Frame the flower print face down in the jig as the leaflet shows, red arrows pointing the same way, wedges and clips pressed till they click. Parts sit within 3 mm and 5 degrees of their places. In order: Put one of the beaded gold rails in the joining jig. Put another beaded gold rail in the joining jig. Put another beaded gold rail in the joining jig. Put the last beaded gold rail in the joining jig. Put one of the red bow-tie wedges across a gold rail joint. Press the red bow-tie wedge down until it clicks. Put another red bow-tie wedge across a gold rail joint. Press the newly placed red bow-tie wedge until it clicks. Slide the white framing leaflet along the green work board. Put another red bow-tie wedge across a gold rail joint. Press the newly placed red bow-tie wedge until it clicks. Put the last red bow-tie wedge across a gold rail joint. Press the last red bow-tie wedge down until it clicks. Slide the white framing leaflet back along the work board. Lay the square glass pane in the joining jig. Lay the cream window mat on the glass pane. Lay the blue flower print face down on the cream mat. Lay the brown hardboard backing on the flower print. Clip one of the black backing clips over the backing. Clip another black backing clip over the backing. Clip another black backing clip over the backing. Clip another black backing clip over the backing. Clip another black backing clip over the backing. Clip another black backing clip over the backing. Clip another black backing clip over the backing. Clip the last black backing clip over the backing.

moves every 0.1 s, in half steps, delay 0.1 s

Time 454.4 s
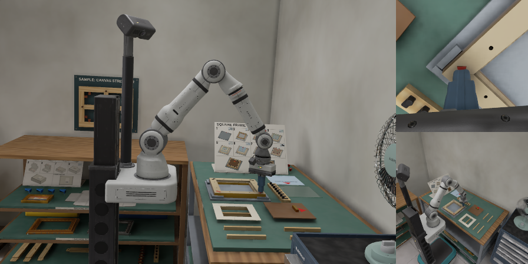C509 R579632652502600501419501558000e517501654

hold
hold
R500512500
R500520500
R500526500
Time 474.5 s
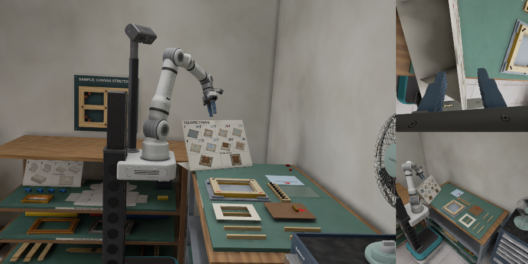C509 R528564814521587456537451421040e467485766

R614490471516522499500
R624502470518524497500
R626506468516524495500
R626516468516524495500
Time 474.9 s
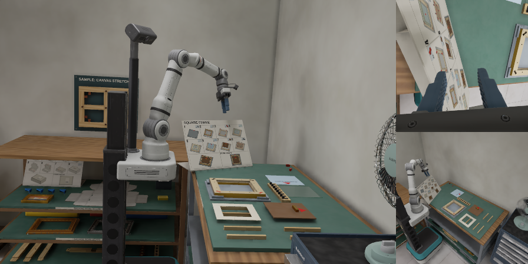C509 R550560809516592463524460412040e476487767

R624528470516522493500
R620542472514522493500
R616554473514522493500
R612566475514522493500
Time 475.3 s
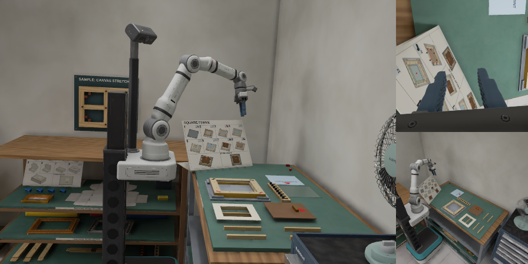C509 R575565803513595471507470405040e491493769

R610572475515520491500
R604578475513518491500
R600582476513518491500
R598588478511518491500
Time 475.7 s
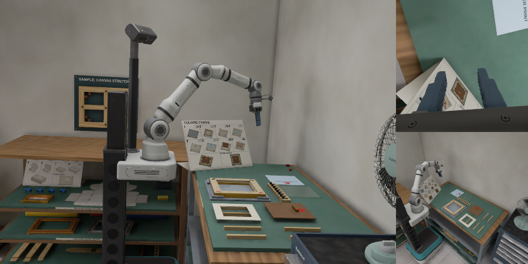C509 R598579798514597478492479402040e508504769

R596592478511518491500
R593594480511518491500
R591596480511518491500
R589598480509516491500
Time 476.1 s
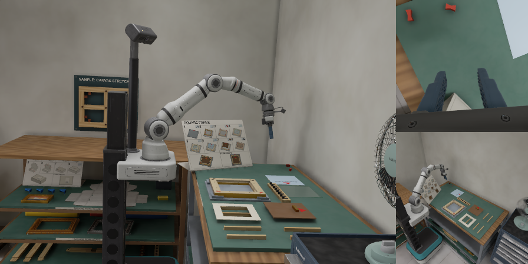C509 R618597793517597484478488403040e523519769

R587600480509516491500
R585598481509516491500
R581592483509514491500
R563574488506512492500
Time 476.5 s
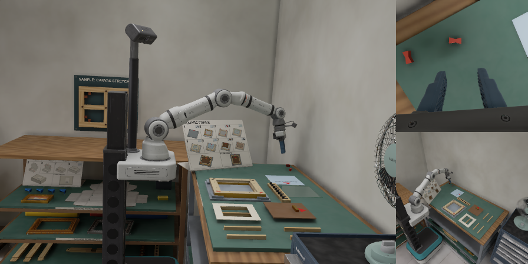C509 R636616789521597488466495406040e537540768

R545552491504508494500
R522526497
hold
hold
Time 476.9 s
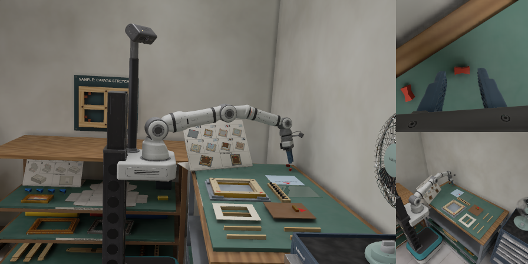C509 R646628786523597490461500408040e543558767

hold
hold
hold
R500512500500504500500
